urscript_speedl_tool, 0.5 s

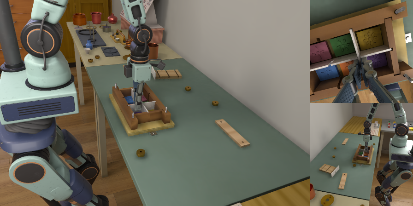R -35 514 834, -1 100 0, 38 0 -93, 3. Base. Camera 564, 3 51 86, 100 -6 0

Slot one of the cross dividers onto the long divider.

speedl(in_tool([0.000, 0.001, 0.003, 0.00, 0.01, 0.00]), a=5)
rq_move(231)
set_base([0.000, 0.000, 0.000])
